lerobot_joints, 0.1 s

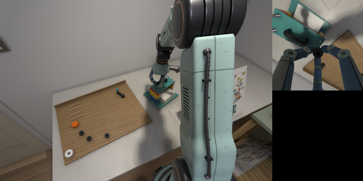R joints 36 23 102 6 49 -133, 384 -288 173, -1 1 -100, -5 100 1, 20, tips 0 -17 146, 15 9 147, -16 9 146. Torso joints 273. Base. Head -39 48. Camera 34 160 721, 52 -42 -74, -63 -78 0
{"j1.pos": 36.4, "j2.pos": 23.3, "j3.pos": 101.6, "j4.pos": 6.4, "j5.pos": 49.3, "j6.pos": -133.3, "grip.pos": 14, "thumb_x.pos": 0.0, "thumb_y.pos": -17.3, "thumb_z.pos": 146.4, "index_x.pos": 15.5, "index_y.pos": 9.0, "index_z.pos": 146.6, "middle_x.pos": -16.2, "middle_y.pos": 9.3, "middle_z.pos": 145.7, "t1.pos": 273.4, "forward.pos": 0.0, "left.pos": 0.0, "turn_left.pos": 0.0, "pan.pos": -39.0, "tilt.pos": 48.0}

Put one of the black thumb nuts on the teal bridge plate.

{"j1.pos": 40.1, "j2.pos": 26.9, "j3.pos": 91.9, "j4.pos": 6.3, "j5.pos": 55.2, "j6.pos": -145.4, "grip.pos": 3, "thumb_x.pos": 0.0, "thumb_y.pos": -9.1, "thumb_z.pos": 142.8, "index_x.pos": 4.0, "index_y.pos": 2.2, "index_z.pos": 141.1, "middle_x.pos": -6.1, "middle_y.pos": 5.3, "middle_z.pos": 141.7, "t1.pos": 273.4, "forward.pos": -0.2, "left.pos": 0.0, "turn_left.pos": 0.0, "pan.pos": -38.8, "tilt.pos": 48.0}
